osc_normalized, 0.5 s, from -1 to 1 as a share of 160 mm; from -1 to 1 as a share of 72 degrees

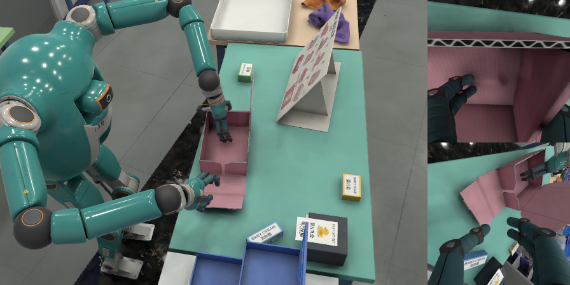R 546 -199 134, 29 66 -70, 16 68 71, 28, tips 0 -24 146, 12 22 147, -12 22 147. L 533 155 21, 25 0 -97, -5 100 -1, 82, tips 0 51 145, 12 -49 145, -12 -46 147. Base. Camera 750 -878 1139, -17 64 -75, 98 19 -6

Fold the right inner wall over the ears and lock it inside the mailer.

[0.055, 0.024, -0.311, -0.118, -0.010, 0.230, 0.48, 0.000, 0.000, 0.000, 0.000, 0.000, 0.000, 0.000, 0.000, 0.000, 0.000, 0.000, 0.000, 0.000, 0.000, 0.000, -0.28, 0.000, 0.000, 0.000, 0.000, 0.000, 0.000, 0.000, 0.000, 0.000, 0.000, 0.000, 0.000]
